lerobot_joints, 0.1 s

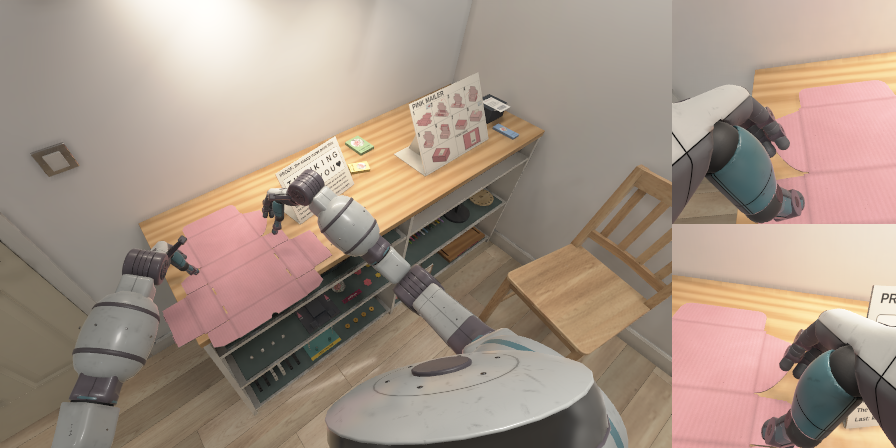R joints 76 20 -23 83 32 -81 41, 930 -149 930, 2 39 -92, 98 -20 -6, 66, tips 22 15 153, 30 101 155, 6 101 155. L joints 97 39 -66 83 55 -61 64, 934 153 926, 3 -39 -92, -97 -23 6, 56, tips 21 -20 153, 30 -96 155, 6 -96 154. Torso joints 416. Base. Camera 137 139 1839, 54 -38 -75, -59 -81 -1
{"right_j1.pos": 76.3, "right_j2.pos": 19.8, "right_j3.pos": -22.8, "right_j4.pos": 83.3, "right_j5.pos": 32.3, "right_j6.pos": -81.4, "right_j7.pos": 41.5, "right_grip.pos": 55, "right_thumb_x.pos": 21.6, "right_thumb_y.pos": 14.8, "right_thumb_z.pos": 153.5, "right_index_x.pos": 29.6, "right_index_y.pos": 101.1, "right_index_z.pos": 154.7, "right_middle_x.pos": 5.9, "right_middle_y.pos": 101.2, "right_middle_z.pos": 154.5, "left_j1.pos": 97.0, "left_j2.pos": 38.7, "left_j3.pos": -65.8, "left_j4.pos": 82.9, "left_j5.pos": 55.1, "left_j6.pos": -61.3, "left_j7.pos": 64.3, "left_grip.pos": 47, "left_thumb_x.pos": 21.4, "left_thumb_y.pos": -19.9, "left_thumb_z.pos": 153.3, "left_index_x.pos": 29.7, "left_index_y.pos": -96.0, "left_index_z.pos": 154.7, "left_middle_x.pos": 6.0, "left_middle_y.pos": -96.3, "left_middle_z.pos": 154.0, "t1.pos": 416.2, "forward.pos": 0.0, "left.pos": 0.0, "turn_left.pos": 0.0}

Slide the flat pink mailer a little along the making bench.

{"right_j1.pos": 76.1, "right_j2.pos": 19.7, "right_j3.pos": -22.9, "right_j4.pos": 83.0, "right_j5.pos": 32.2, "right_j6.pos": -80.9, "right_j7.pos": 41.3, "right_grip.pos": 55, "right_thumb_x.pos": 21.6, "right_thumb_y.pos": 15.3, "right_thumb_z.pos": 153.5, "right_index_x.pos": 29.6, "right_index_y.pos": 100.9, "right_index_z.pos": 154.7, "right_middle_x.pos": 5.9, "right_middle_y.pos": 100.5, "right_middle_z.pos": 154.5, "left_j1.pos": 96.7, "left_j2.pos": 38.6, "left_j3.pos": -65.9, "left_j4.pos": 82.7, "left_j5.pos": 54.9, "left_j6.pos": -61.0, "left_j7.pos": 64.3, "left_grip.pos": 47, "left_thumb_x.pos": 21.5, "left_thumb_y.pos": -20.0, "left_thumb_z.pos": 153.3, "left_index_x.pos": 29.7, "left_index_y.pos": -96.2, "left_index_z.pos": 154.7, "left_middle_x.pos": 6.0, "left_middle_y.pos": -96.3, "left_middle_z.pos": 154.5, "t1.pos": 416.2, "forward.pos": 0.0, "left.pos": 0.0, "turn_left.pos": 0.0}
